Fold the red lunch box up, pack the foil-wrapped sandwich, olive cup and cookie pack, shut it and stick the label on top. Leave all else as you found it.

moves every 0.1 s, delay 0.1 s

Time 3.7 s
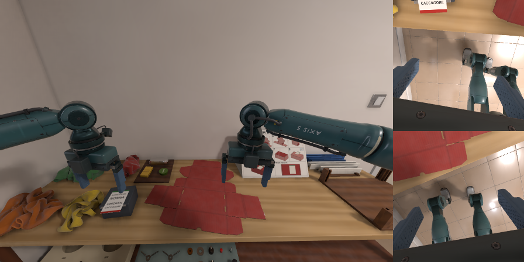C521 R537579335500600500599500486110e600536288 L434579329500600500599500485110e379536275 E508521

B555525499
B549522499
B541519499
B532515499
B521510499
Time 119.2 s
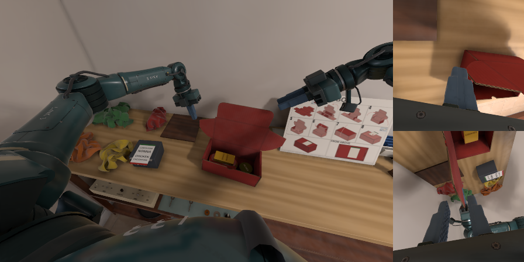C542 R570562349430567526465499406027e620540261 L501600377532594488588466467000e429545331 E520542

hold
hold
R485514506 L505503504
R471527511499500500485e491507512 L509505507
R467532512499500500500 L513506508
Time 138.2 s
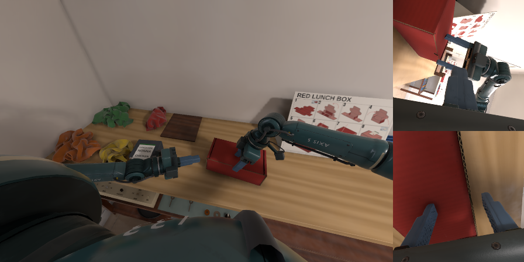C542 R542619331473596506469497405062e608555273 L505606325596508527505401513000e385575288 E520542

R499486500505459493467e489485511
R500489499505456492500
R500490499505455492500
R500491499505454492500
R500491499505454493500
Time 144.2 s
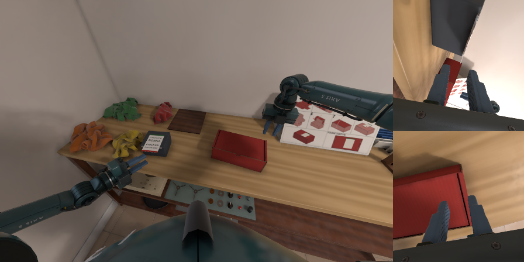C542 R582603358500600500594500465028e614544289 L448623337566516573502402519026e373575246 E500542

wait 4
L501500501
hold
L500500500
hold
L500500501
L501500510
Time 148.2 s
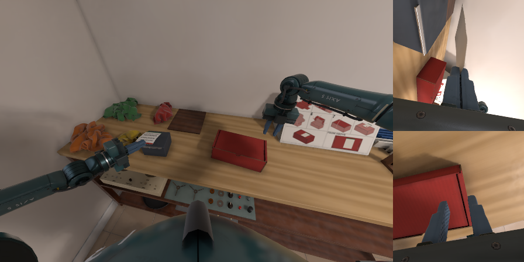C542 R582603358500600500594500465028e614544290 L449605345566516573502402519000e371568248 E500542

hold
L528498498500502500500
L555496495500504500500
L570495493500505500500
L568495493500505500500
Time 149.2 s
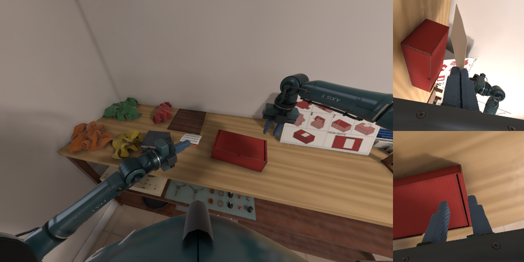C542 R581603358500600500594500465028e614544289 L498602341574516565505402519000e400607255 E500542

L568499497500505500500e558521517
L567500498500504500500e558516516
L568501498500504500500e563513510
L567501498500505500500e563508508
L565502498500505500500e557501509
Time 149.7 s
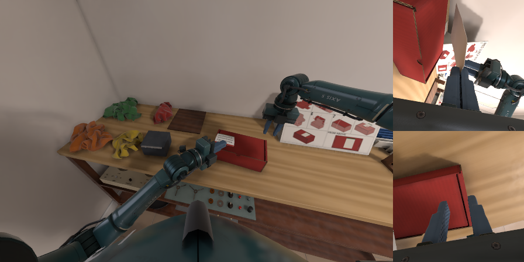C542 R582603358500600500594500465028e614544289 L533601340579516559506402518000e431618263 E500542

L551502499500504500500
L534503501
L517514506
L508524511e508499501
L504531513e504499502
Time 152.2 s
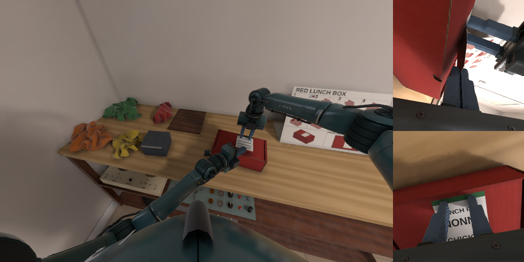C542 R562619368500600500594500465028e598552303 L555617346582516555507402518000e453616267 E500542

hold
hold
L500500499
L497499493
L495499486
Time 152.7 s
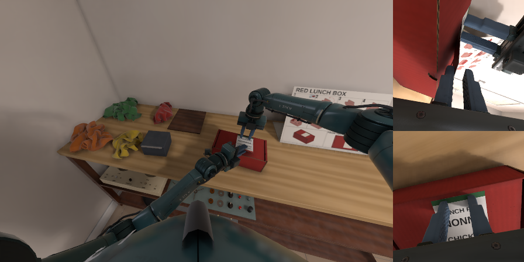C542 R562619368500600500594500465028e598552303 L555615345582515555507402518014e453616267 E500542

L492502481
L493506479500500500495
L499516485
R500505499 L505524493500500500497
R498506494 L506522502
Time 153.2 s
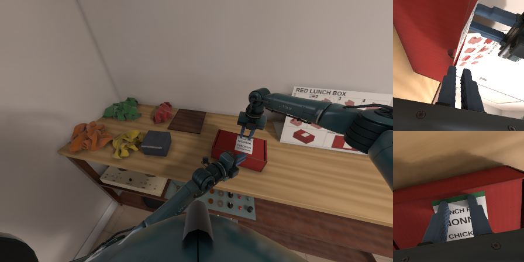C542 R562619368500600501594500465028e598552303 L553619337582516555507402518005e451620259 E500542

R495506487 L504513506500500500497
R492506477e512497493 L502505505e502498504
R490507472 Le502499501
R490506469 L501504503499500501500
R489506468
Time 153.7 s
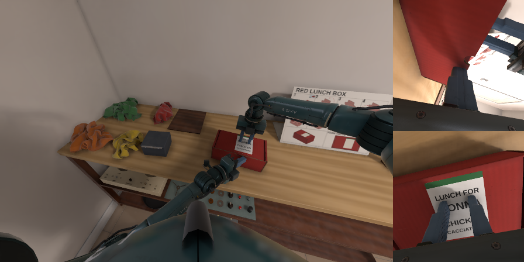C542 R559620361501600502594500465028e602551300 L554624337582515555506402517000e451619260 E500542

R489507469
R490507470
R492507474
R493506478
R495506484
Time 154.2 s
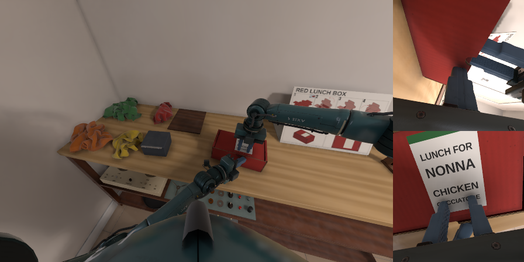C542 R554621349501600503594500465029e607550296 L554624337582515555507402517000e451619260 E500542

hold
hold
hold
R500496496 L491497492
R501485496498501501532 L481494483
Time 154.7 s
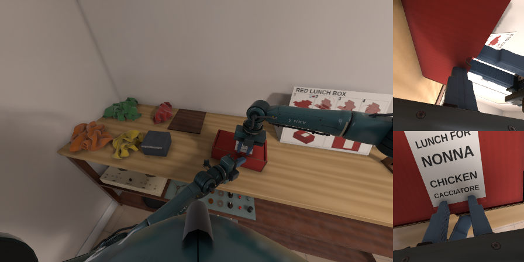C542 R553621346501600501594499465028e608550295 L554624337582515555507402518000e451619260 E500542

R502467496 L473489480e483508472
R504457491 L471485485500500500540e483505476
R510459480 L471482492500501500540e481502486
R515468468 L472480497500501500540e479500495
R519477460 L472479500500500500540e479499499
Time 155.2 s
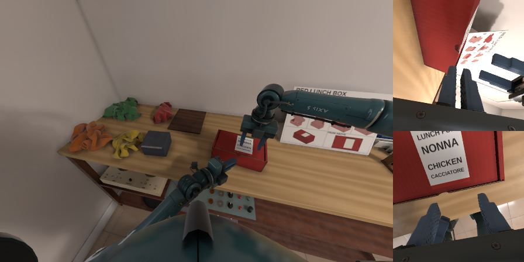C542 R556604339500600500593500464060e613544291 L540617330582516555507402518013e442622249 E500542

R520482457 L472479501500500500540
R521485455 L472478501500500500534
R520486457 L473479501
R516488466 L479484501
R510492478 L486489501
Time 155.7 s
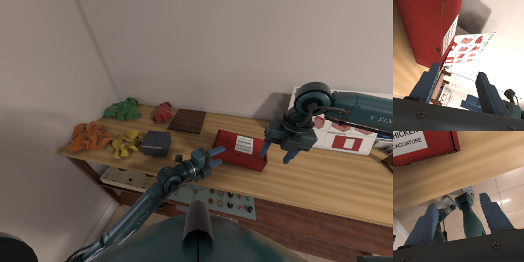C542 R566595318500600500593500464060e626541273 L525606331582516555507402518058e431621250 E500542

R505497489 L493494501
hold
hold
hold
hold
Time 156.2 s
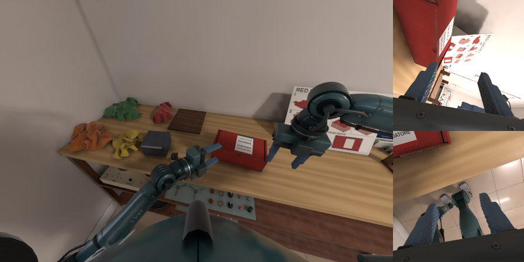C542 R568593313500600500593500464060e629541268 L522604331582516555507402518060e428620250 E500542

hold
hold
hold
hold
hold
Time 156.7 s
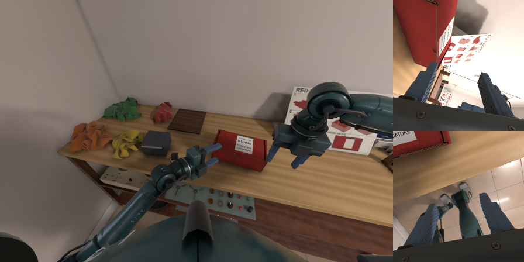C542 R568593313500600500593500464060e629541268 L522604331582516555507402518060e428620250 E500542

done
